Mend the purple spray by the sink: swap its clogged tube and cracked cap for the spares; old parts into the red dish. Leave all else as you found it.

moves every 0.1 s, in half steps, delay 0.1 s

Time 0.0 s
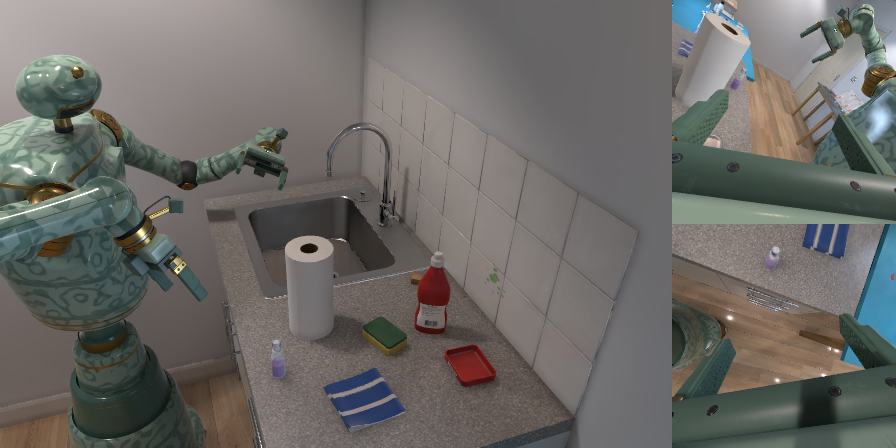C531 R428654447544590505571469437110e347607400 L447660574499507400409459498110e381684633

hold
L500498500
L502494496499500497500
L502488490496500494500e503500499
L502482484491500490500e503498499
R498498499 L504474480488500487500e503498497
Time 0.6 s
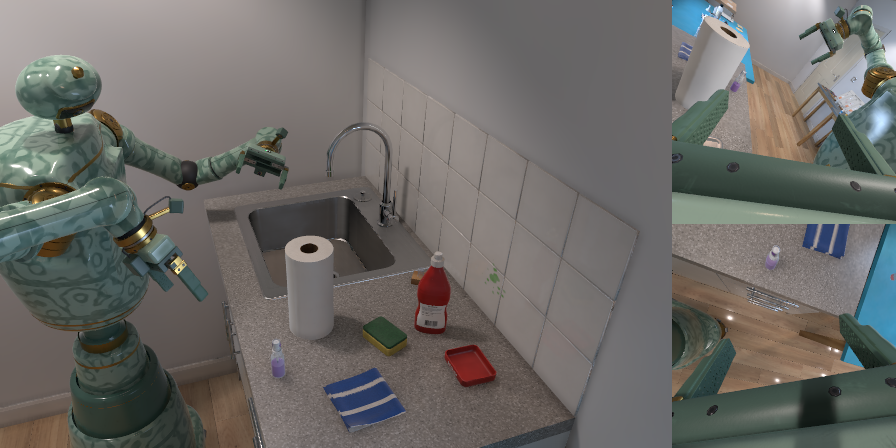C531 R429654447544590505571469437110e347607400 L447659573499506400408461498110e381684633

L504466474485500483500e507498494
L505458467482498482500e509498495
L506450464478496480500e509498493
L507442462473496481500e510496491
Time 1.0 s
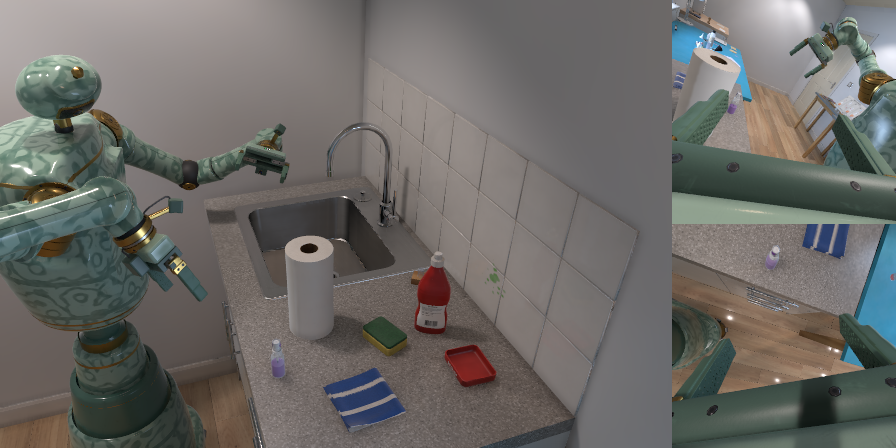C531 R428654447544590505571469437110e347607400 L448652568500495400404472501110e382683632

L508436460471494482500e513496490
L508430458468492483500e513496490
L510428459465488486500e513496490
L514426460463486489500e513494488
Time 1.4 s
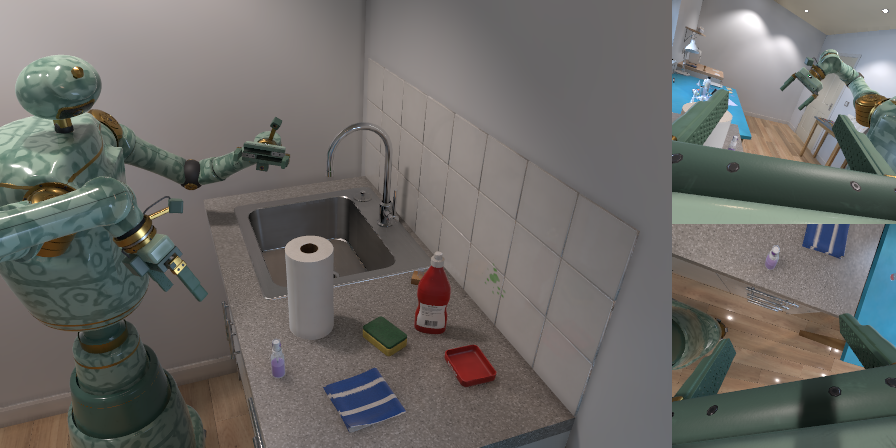C531 R428654447544590505571469437110e347607400 L450638559501475403401486502110e385682630

L518428462465484497500e516494487
L524432462464482503500e517494485
L528442462468480511500e517494485
L535456460471480518500e517492485
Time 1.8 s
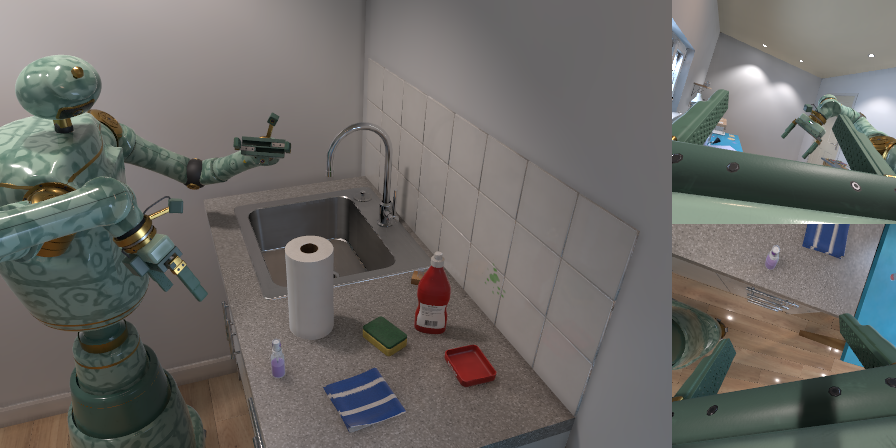C531 R428654447544590505571469437110e347607400 L454623550510450414401490494110e389680627

L540474456479478526500e517490485
L544494449486478533500e517490485
L544518440497480540500e518490483
L540544432508482544500e519488484
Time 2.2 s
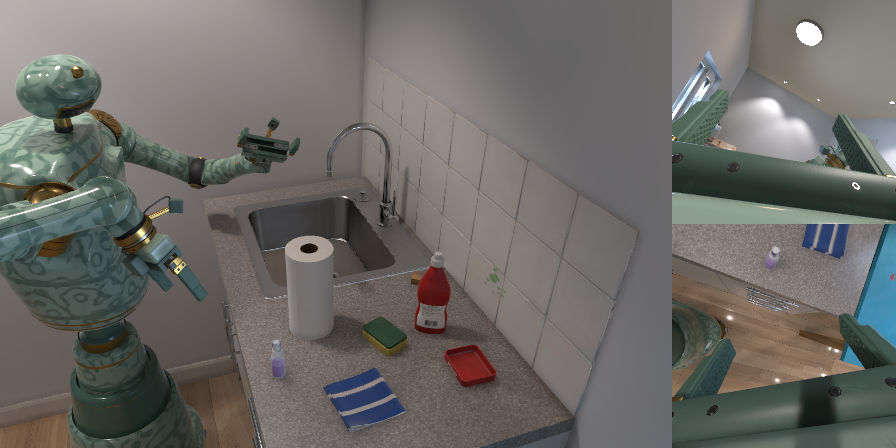C531 R428654447544590505571469437110e347607400 L462616541532441426406471483110e393678624

L532566427520484547500e519486486
L523586423532488548500e521482485
L509598424541492547500e523478486
L495606431548496546500e525472486
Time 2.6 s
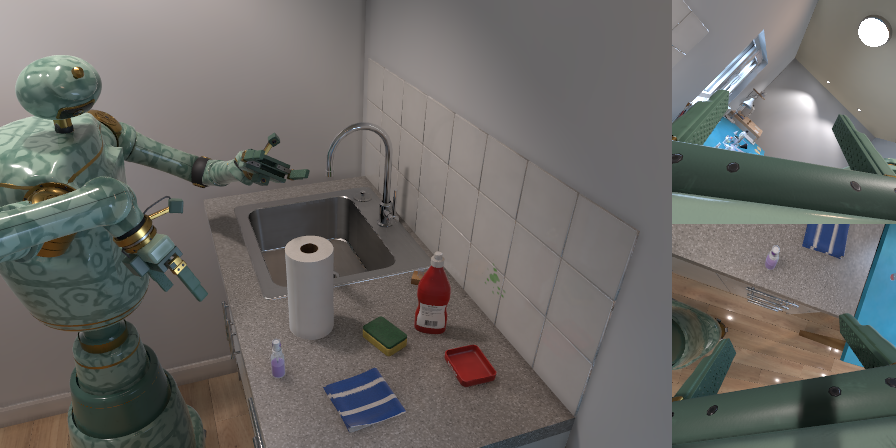C531 R428654447544590505571469437110e347607400 L469629525557466425423445467110e397675620

L482606443556500542500e525466486
L470602458563508536500e528462485
L458596470565514531500e529458486
L450586484567520527500e529454486
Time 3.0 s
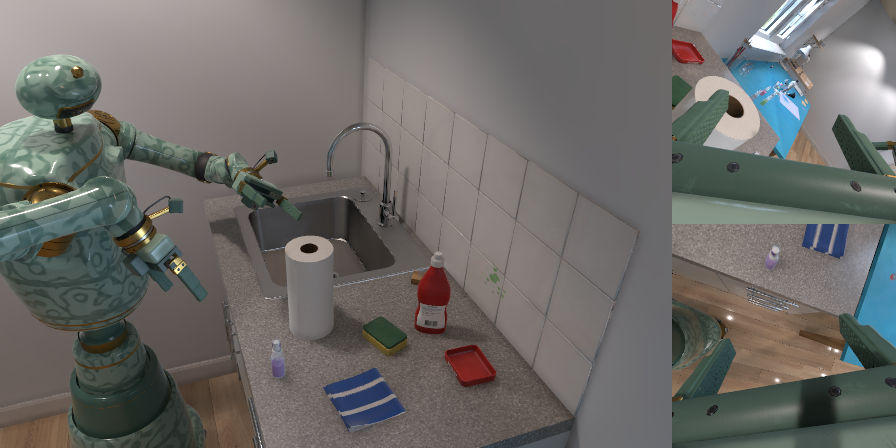C531 R428654447544590505571469437110e347607400 L466651513560515421440443444110e402669617

L442572498568526523500e526452483
L433560510568532519500e525452482
L429550521565536516500e524450484
L428540529561540514500e522454483
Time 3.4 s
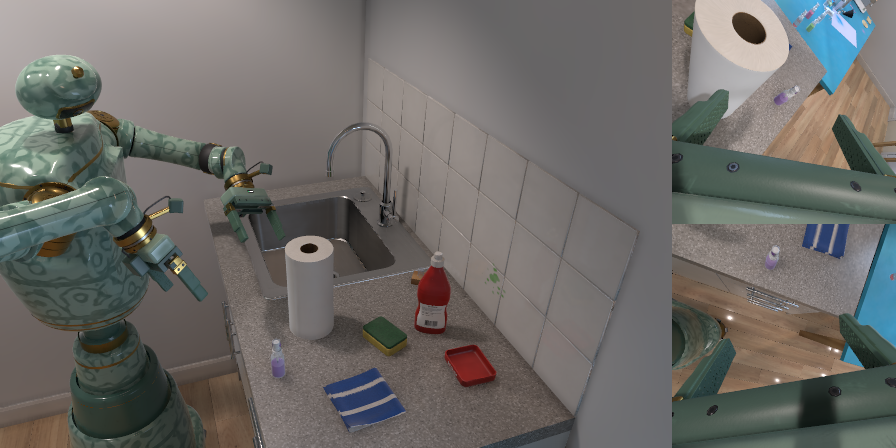C531 R428654447544590505571469437110e347607400 L454668512541560432436465431110e408660613

L432528535558542511500e518458482
L439518540553546508500e516458483
L444510542548546509500e513460484
L450504544545546507500e511462483
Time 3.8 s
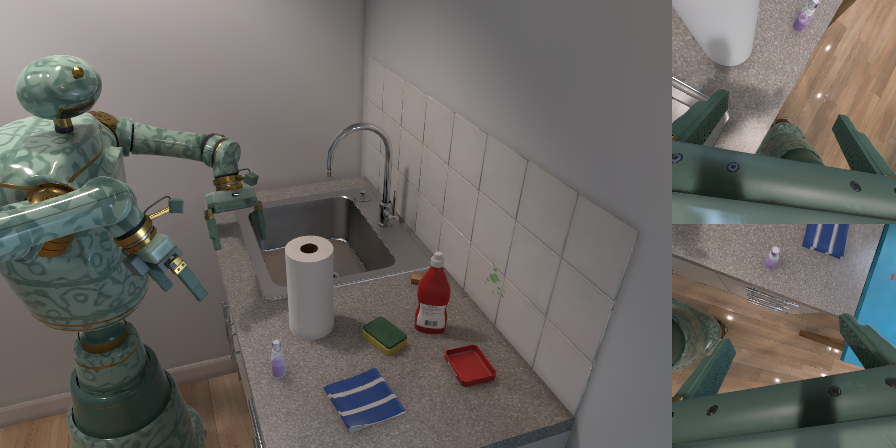C531 R428654447544590505571469437110e347607400 L440675519519587455418488444110e411652610

L457496541539544505500e510466485
L465492538535542503500e509468484
L472490536531538504500e508470486
L479488530524534503500e505476487
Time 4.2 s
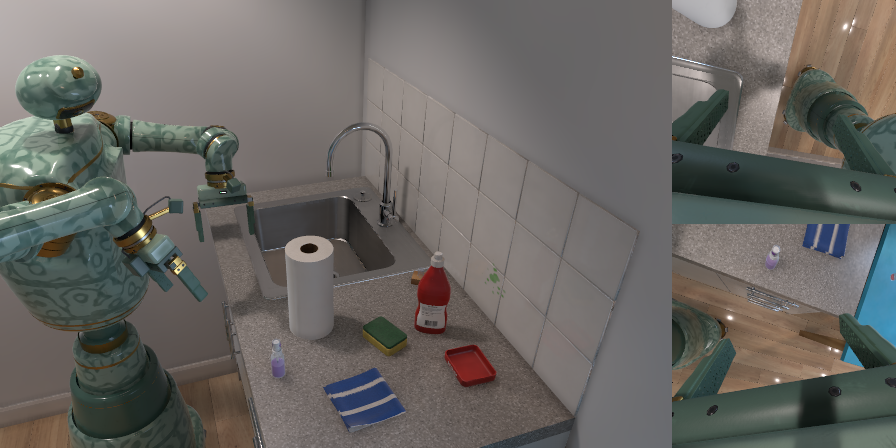C531 R428654447544590505571469437110e347607400 L431675528505598479404499472110e413645607

L483490526521530502500e505478489
L489490521517526500500e504480491
L491492516514522502500e503484493
L493492512510516502500e502488494
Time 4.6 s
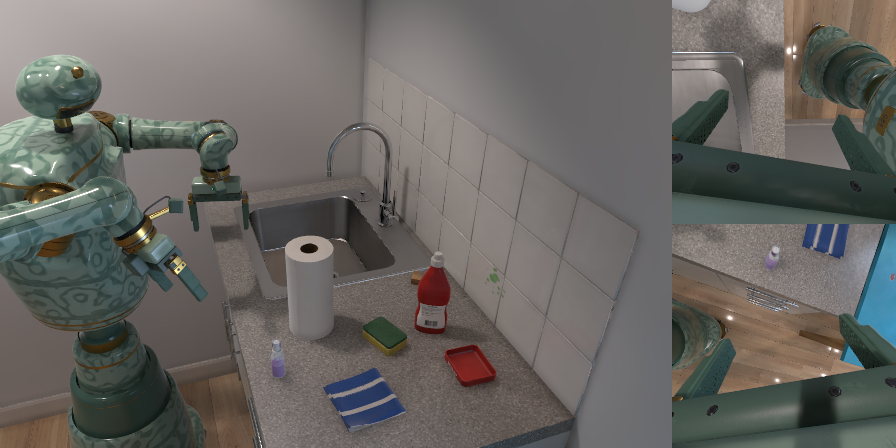C531 R428654447544590505571469437110e347607400 L427673534501600495400501495110e414640605

L497494507506510502500
L498498504
hold
hold
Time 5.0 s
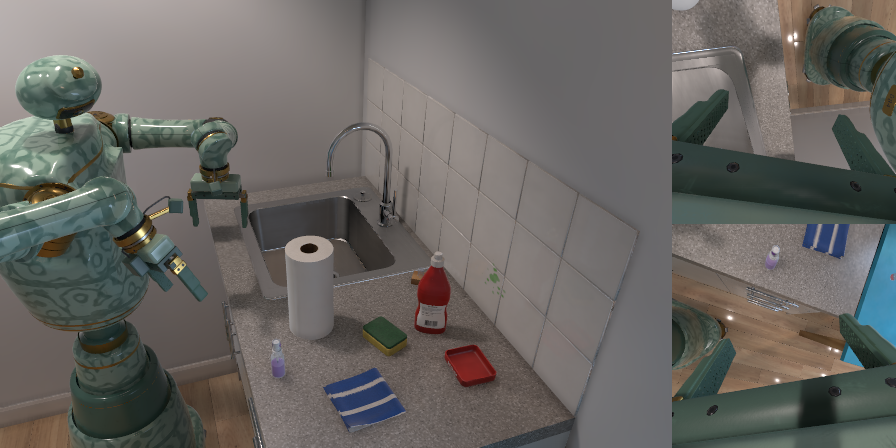C531 R428654447544590505571469437110e347607400 L426672536500600500400500503110e415638604

R501506513504496502471
R504512528509492504500
R509522547515486506500
R512532565521480506500
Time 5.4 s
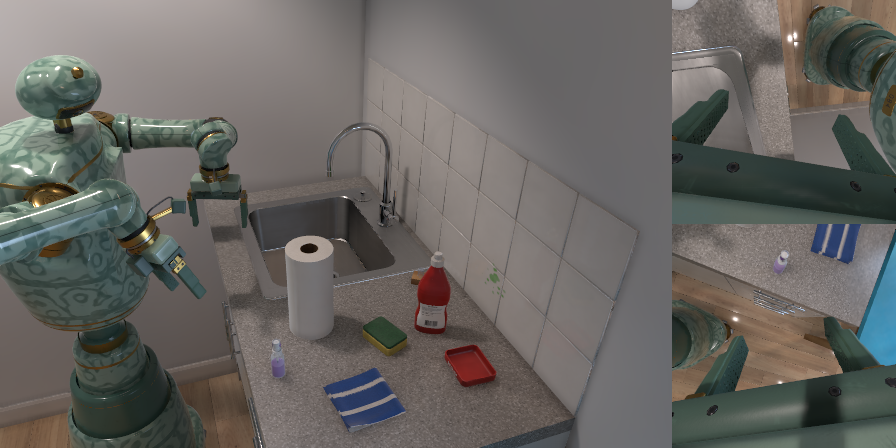C531 R429656451542590511574473439081e349608399 L426672536500600500400500503110e415638605

R512538576526478506500
R513538581527476507500
R512536583528474505500
R514536583529476503500
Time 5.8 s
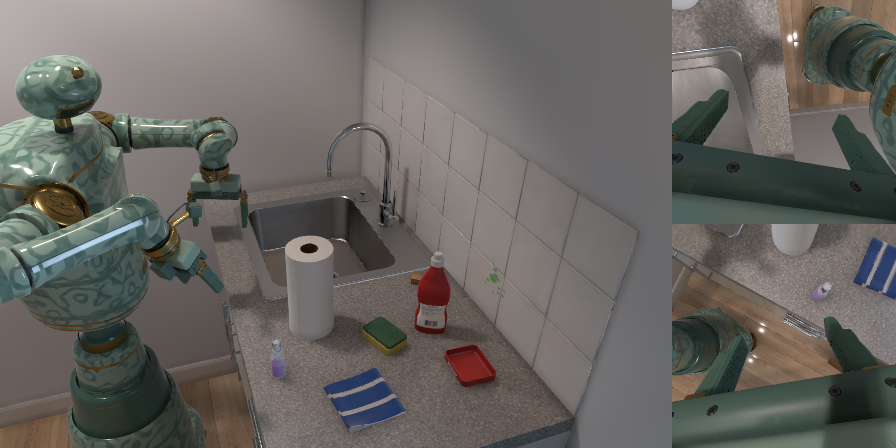C531 R432664467533588534585488449081e362617397 L426672536500600500400500503110e415638605

R514536583532476502500
R510536582532476502471
R503536583530478499500
R496534585531480498500
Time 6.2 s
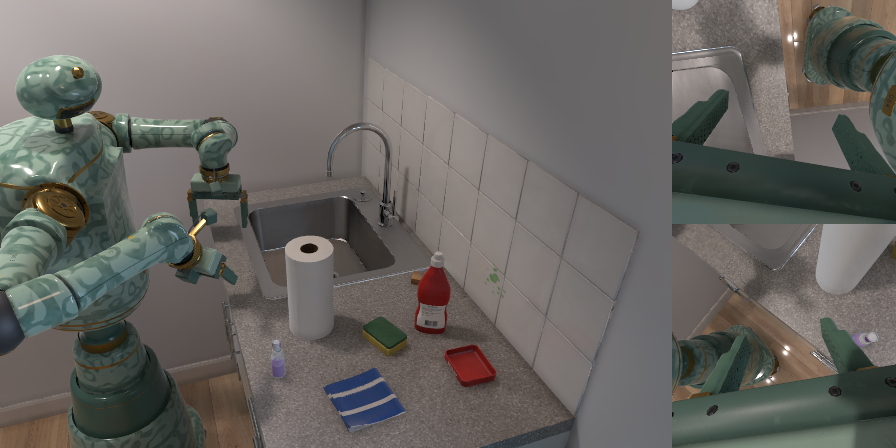C531 R435672484523578558593499463058e375628397 L426672536500600500400500503110e415638605

R486532587531480498500
R479532589534480496500
R477532588535480495500
R477532588533482494500
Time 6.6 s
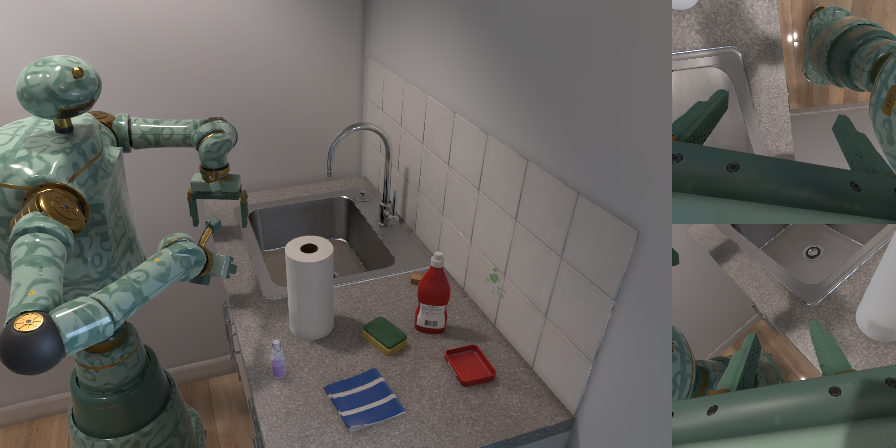C531 R433680503515562577598504478052e385641400 L426672536500600500400500503110e415638605

R475532587533484494500
R475532587533484492500e528578537
R477530583533486492500
R478526575531488493500
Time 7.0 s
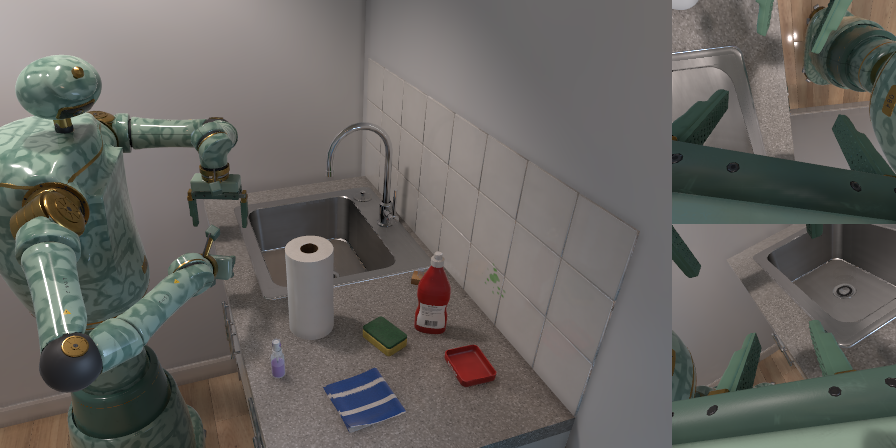C531 R428687522507541591600503492052e392657406 L426672536500600500400500503110e415638605

R483520558524492495500
R489514537517494496500
R493506517
hold
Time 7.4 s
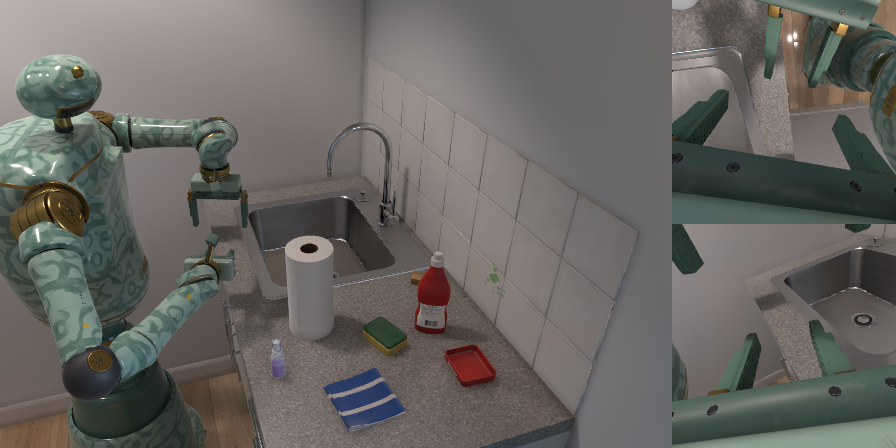C531 R425691533502526597600501498052e394672415 L426672536500600500400500503110e414638605

hold
R500500500
hold
B500497501
B501491503
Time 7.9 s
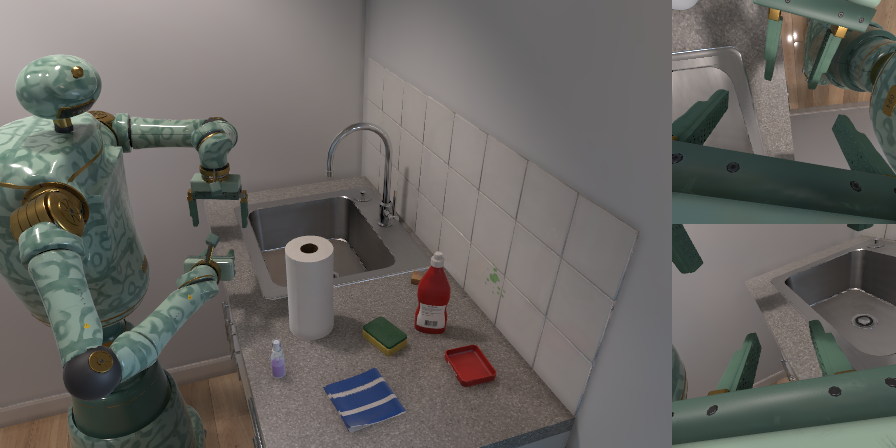C531 R425691533502526597600500498052e394672415 L426672536500600500400500503110e414638605

B502485505
B503479507
B504472508
B505467510
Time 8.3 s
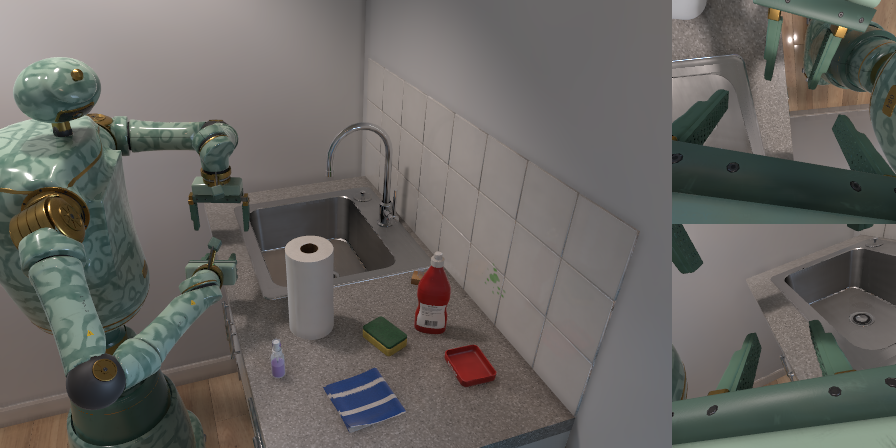C531 R427691527500526597600500499052e397672410 L428672530500600500400500501110e415639600

B505462512
B506457514
B507453515
B507449516
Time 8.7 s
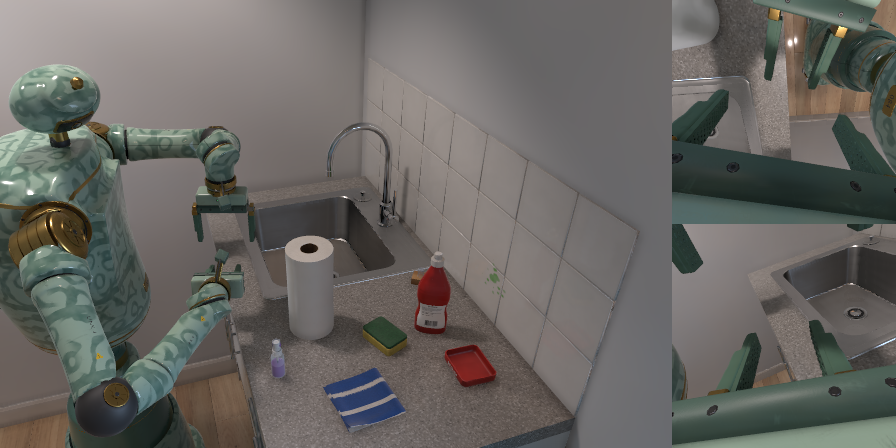C531 R433691514497526596600500503052e406672397 L434672517500600500400500497110e418639587

B508446517
B508444518
B508442518
B508441518
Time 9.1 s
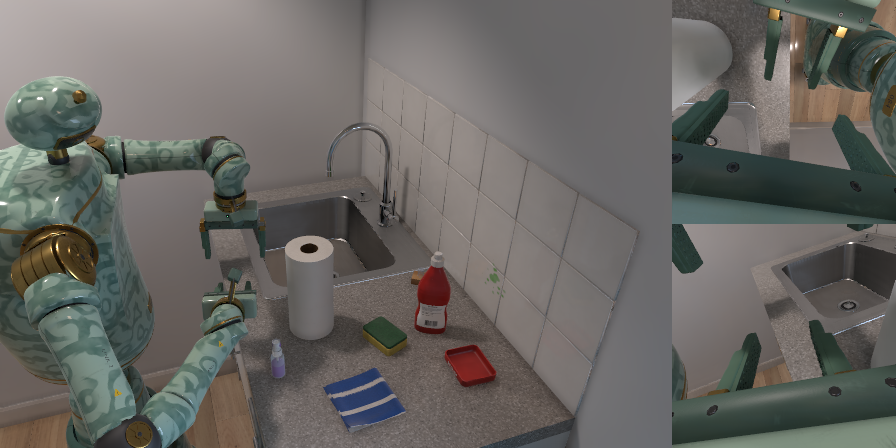C531 R441691497492526596600500508052e421672379 L442672500500600500400500492110e422638569

B509441518
B509442518
B508444518
B507445517
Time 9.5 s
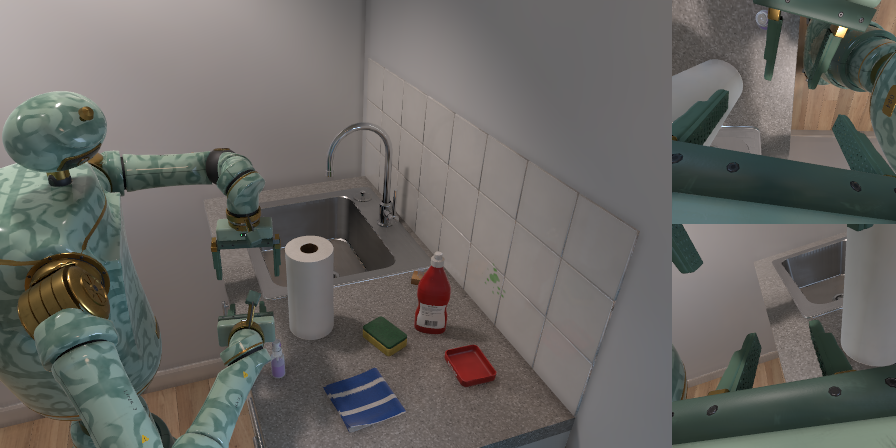C531 R452691478487526596599500514052e437672359 L452672481500600500401500487110e429638550

B507448516
B507451516
B507455514
B506460513
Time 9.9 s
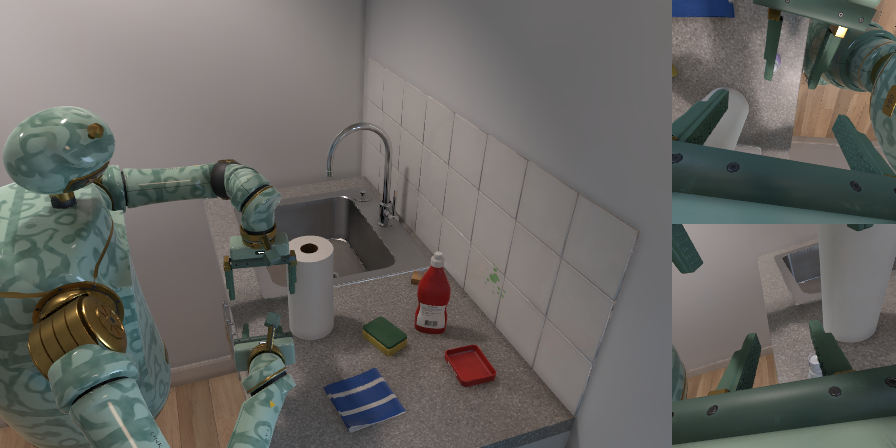C531 R461691463482526595598500519052e453672343 L462672466500600500402500482110e435638533

B505465511
B504470509
B503476507
B502483506
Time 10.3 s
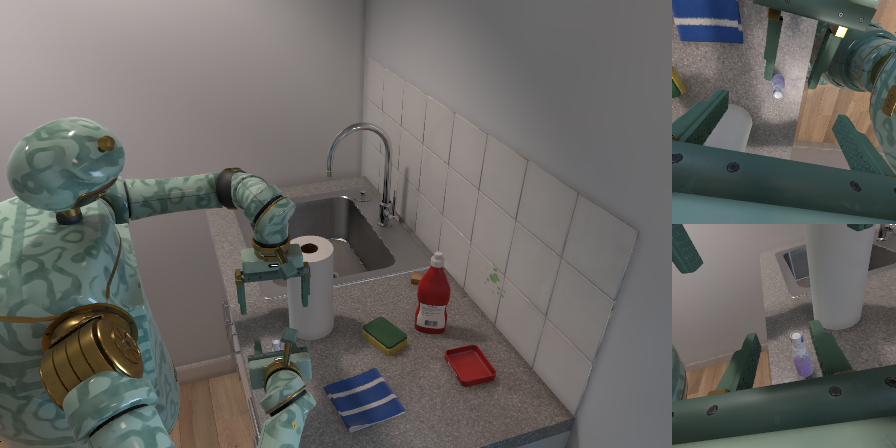C531 R468691453479526594598500522052e464672332 L468672456500600500402500479110e440638521

B501489504
hold
hold
hold
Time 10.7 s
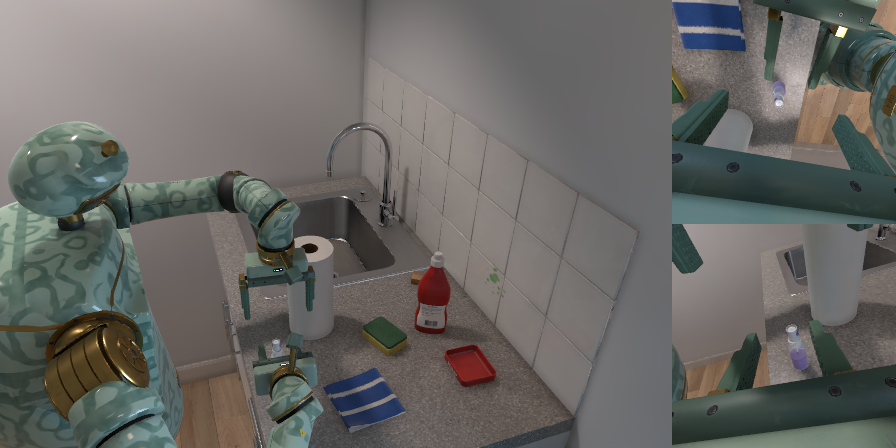C531 R469691450478526594597500523052e468672328 L470672453500600500402500478110e441638517

hold
hold
hold
R500508500e497512501 L500508500e500494504
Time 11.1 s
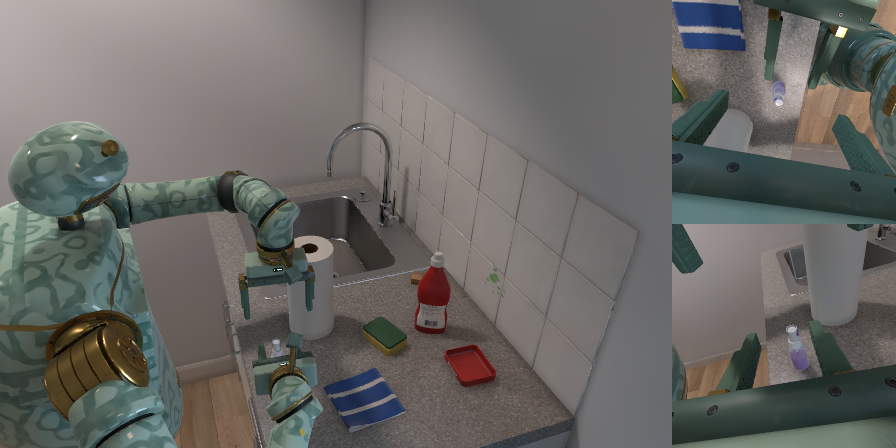C531 R469691451478526594597500523052e468672329 L470672453500600500402500478110e441638517

R500524500e497532501 L500524500e503494510
R500542500e497548501 L502540501e506504513
R500550500e497556501 L502550501e506518513
R500552500e497556501 L500552500e506524511
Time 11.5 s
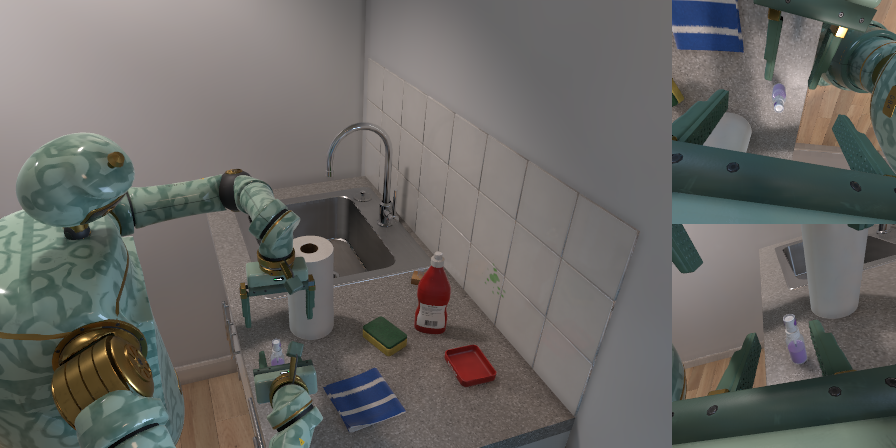C531 R469698451478526594597501523052e467678329 L470679453500600500402500478110e442639519

R497548501e497554501 L498546499e507526509
R497536501e500546500 L498536499e508520507
R498520499e503536499 L498520499e506508507
Le503496503
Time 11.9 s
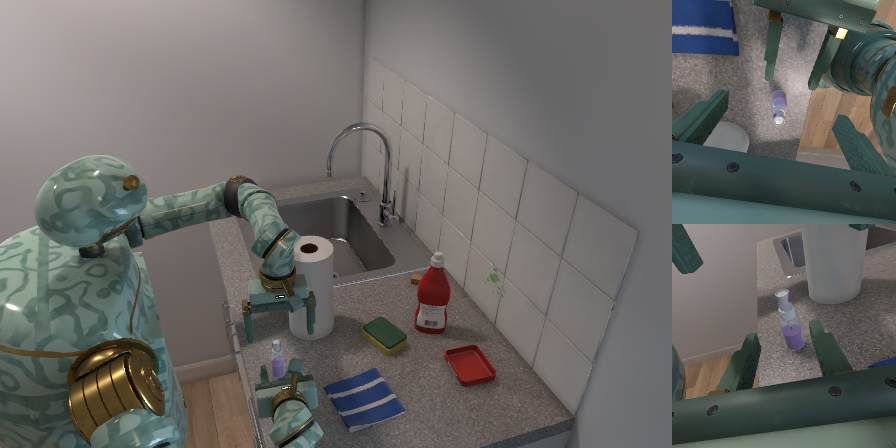C531 R469708451478526594597500523052e467690329 L470689453500600500402500478110e444644521

hold
hold
hold
L500500500
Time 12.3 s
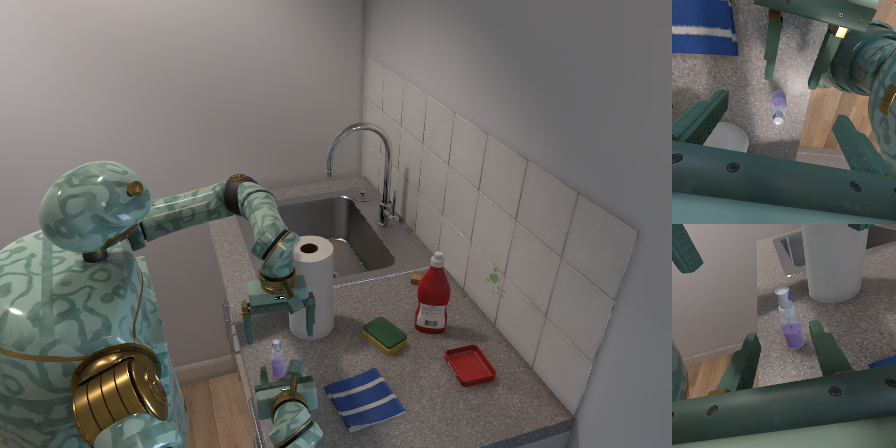C531 R469708451478526594597500523052e467692328 L470688453500600500402500478110e444643521

R498502504 L500500500500500500460
R495508511500502500500 L498500499500500500460
R492514519 L498500499500500500460
R493516523500502500500 L498500499500500500467
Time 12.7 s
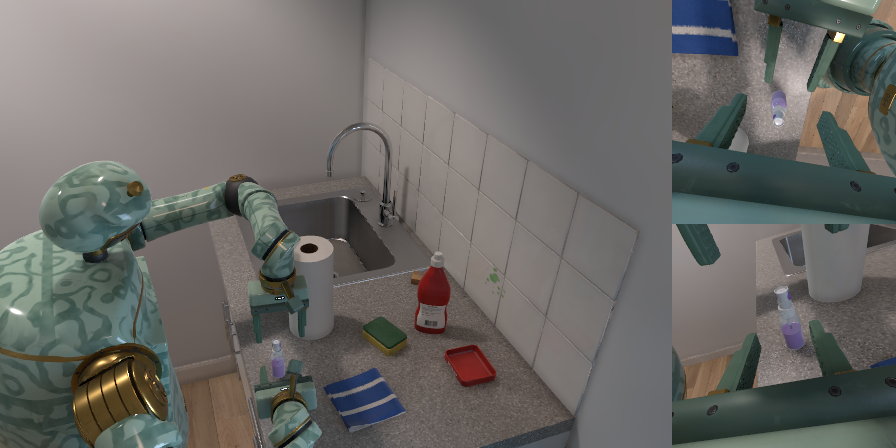C531 R469709452479526594598500522052e467693329 L470689453500600500402500478066e444643521

R495512517 L500498500
R497506507
hold
hold
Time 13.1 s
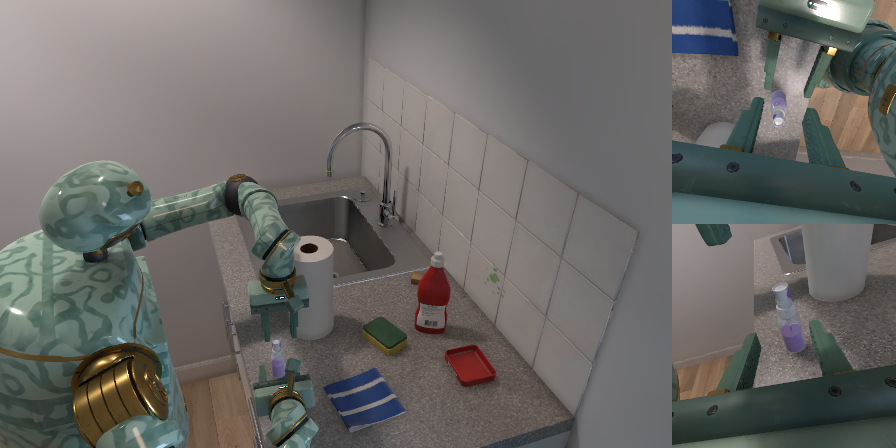C531 R468711455479526594598500521052e467696332 L470688453500600500402499478042e444643521

R499508508500502500500
R498518516500506500500
R497528529500508500500
R495534539500506500500
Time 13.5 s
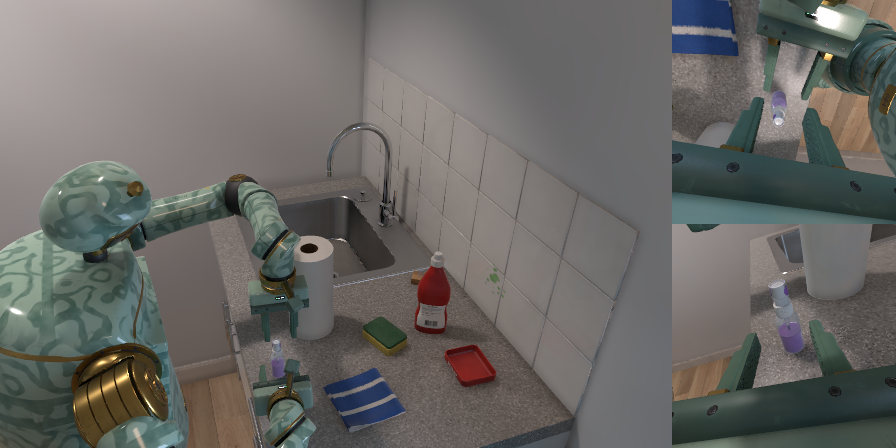C531 R468714458482526595598500519052e467698334 L470688453500600500402499478042e444643521

R493530545500504500500
R494524543
R495514533
R496508520
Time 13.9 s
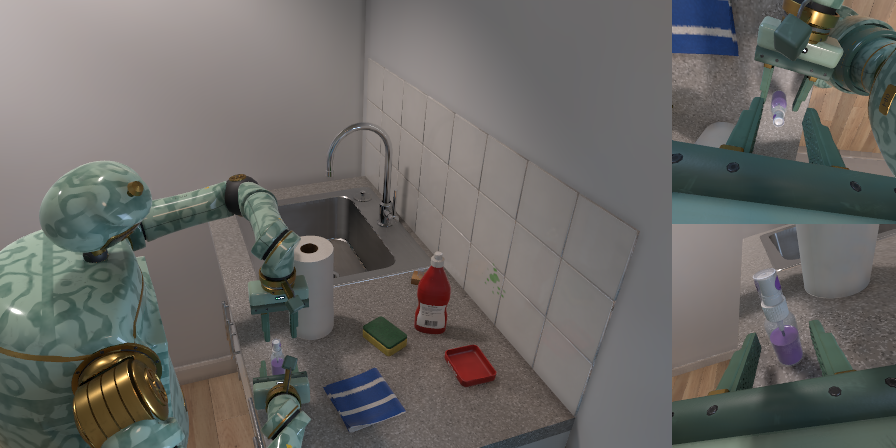C531 R467720467484526595599501516052e466705342 L470688453500600500402500478042e444643521

hold
R499500502
hold
R500500500500502500460
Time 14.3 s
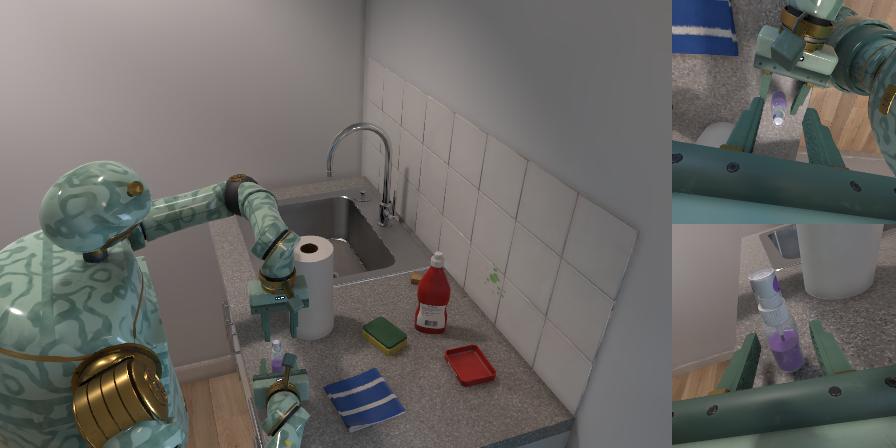C531 R466721469484526595599501516052e465707345 L470688453500600500402500478042e444643521

R500500500500502500460
R498498499501500498460
R498498499501500498490
R498500499500500500490 L499502502
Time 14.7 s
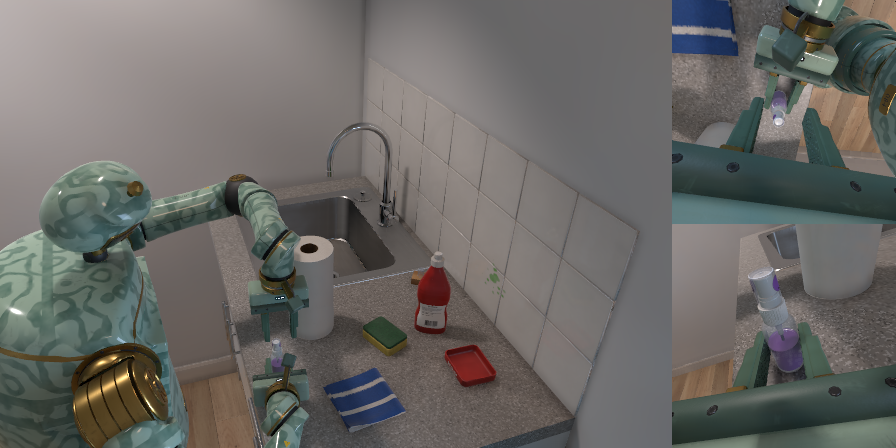C531 R466721469485526595599500516030e465707345 L470688453500600500402499478042e444643521

R497500501500500500490 L495510511
L492522525500498500500
L487538542
L485550554500498500500
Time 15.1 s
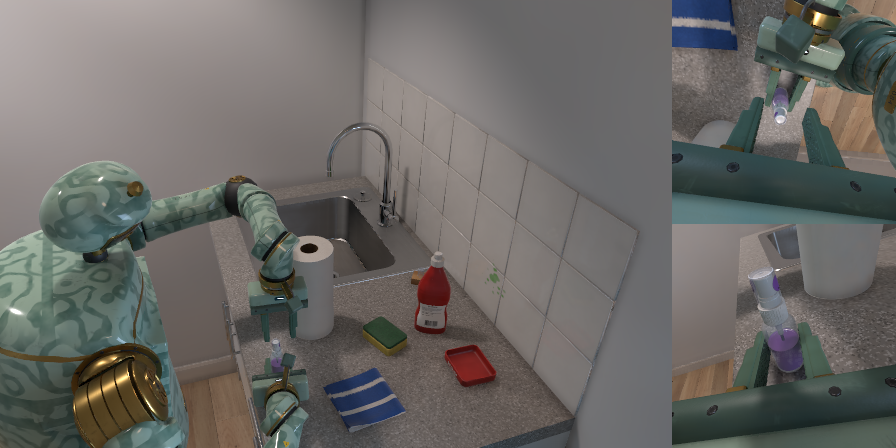C531 R466721469485526595599500515030e465708345 L469692457500600500403500478042e443645524

L487544549
L491530533
L494514515
hold
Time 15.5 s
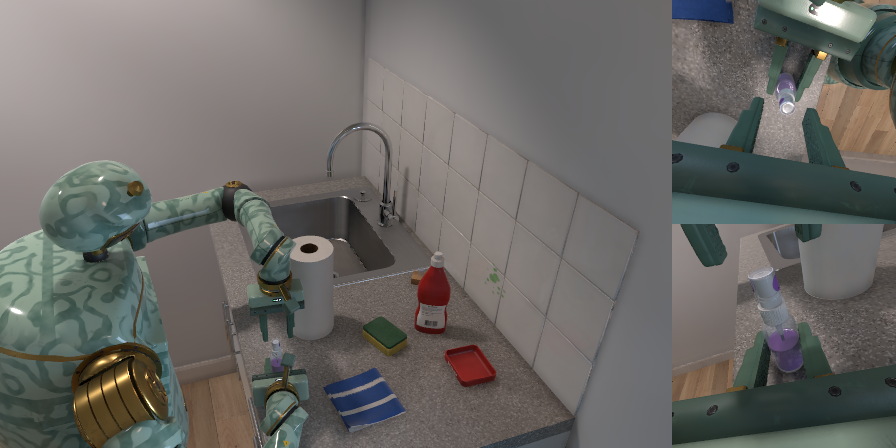C531 R466721469485526595599500515030e465708345 L467700466500600499403499477042e438653532

L499500502
hold
hold
hold
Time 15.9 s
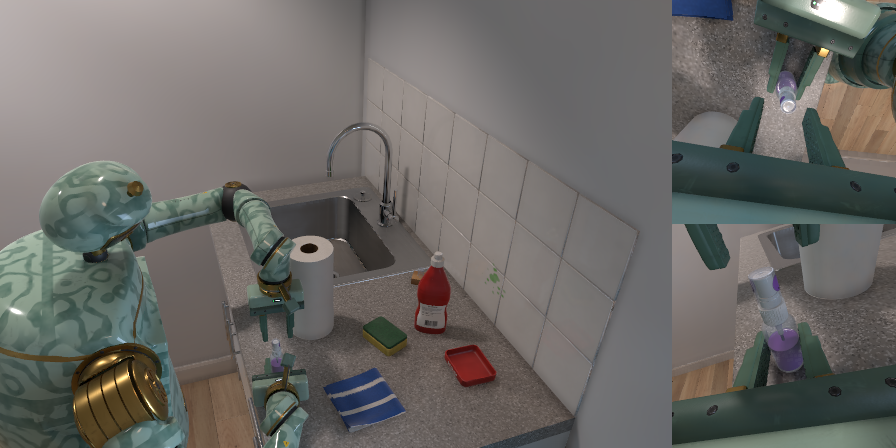C531 R466721469485526595599500515030e465708345 L467700466500600500403500477042e437653533

hold
hold
L499498497
hold
hold
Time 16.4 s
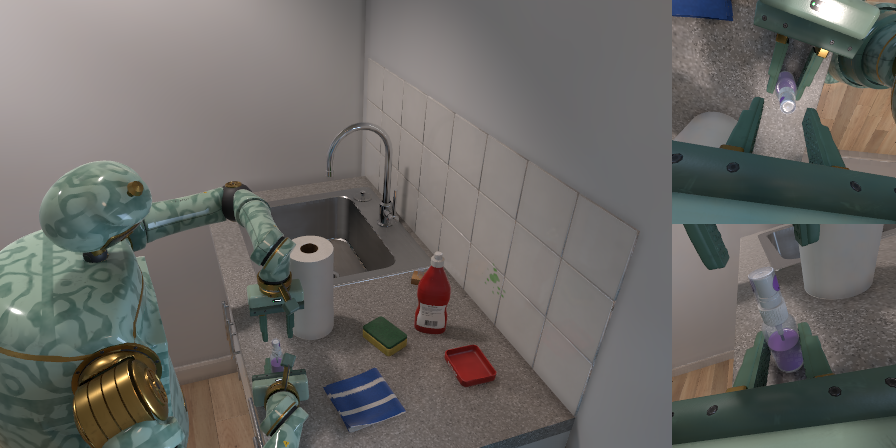C531 R466721469485526595599500515030e465708345 L467700466500600500403500477042e437653533

hold
L497506501
L496516500
L494528500
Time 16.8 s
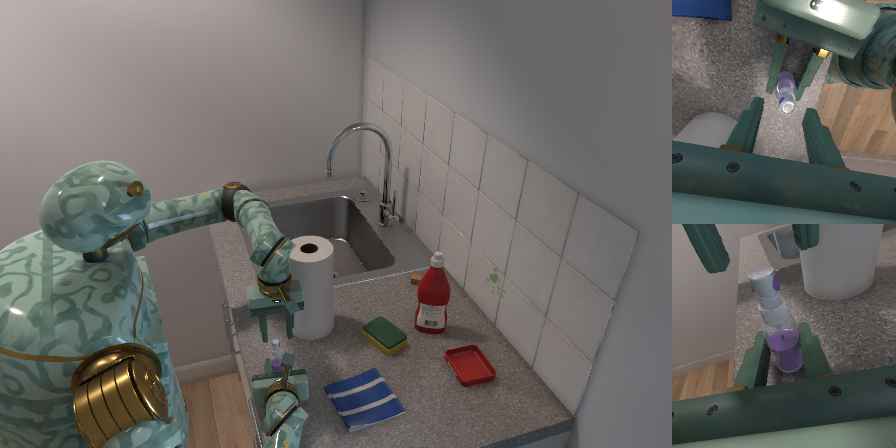C531 R466721469485526595599500515030e465708345 L466701466500600500403500477042e437654533

L494538500
L496538500
L496534498501498498500
L498524499
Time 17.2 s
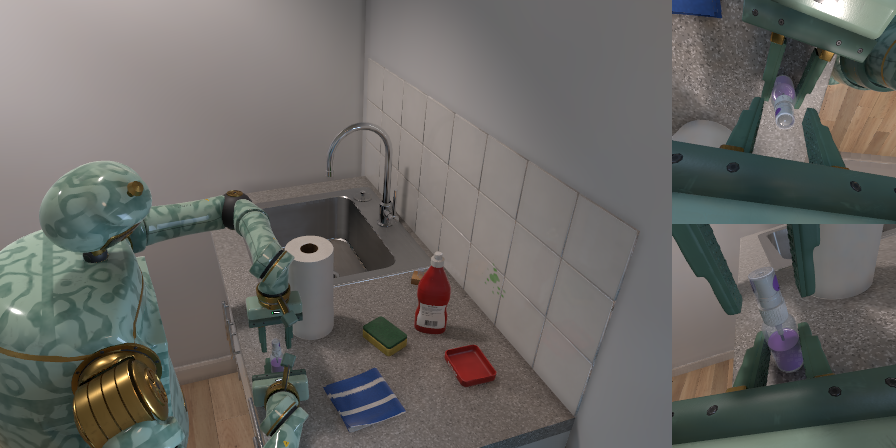C531 R466721469485526595599500515030e465708345 L466709466500600500403500477042e437659533

L498516499500500500500
hold
hold
L500498500500500500460
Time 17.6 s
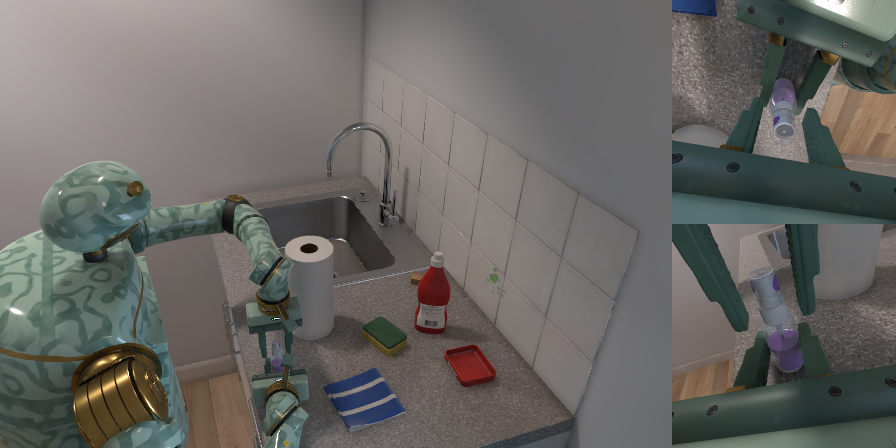C531 R466721469485526595599500515030e465708345 L465712466500600500403500476042e436662533

L500498500500500500460
L500500500500500500478
hold
L498500499500492500500
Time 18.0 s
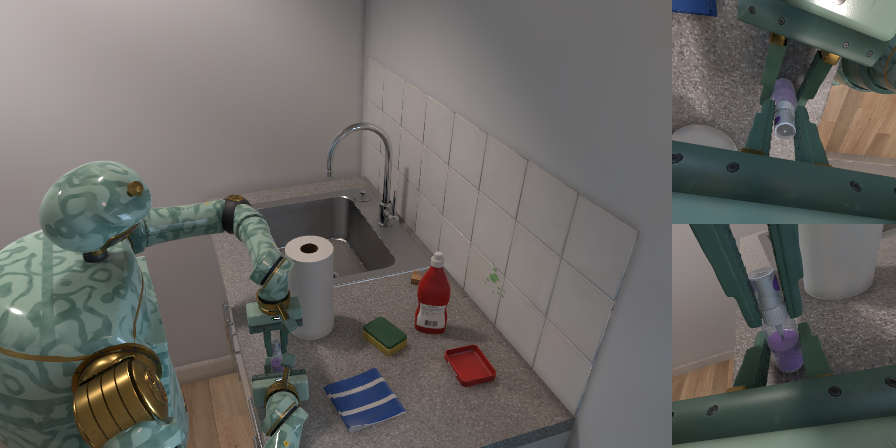C531 R466721469485526595599500515030e465708345 L465712466500600500403500476021e436662533

L498498499500456500500
L500498500502414501500
L501498498502392501500
L501498498502390501500e504466500
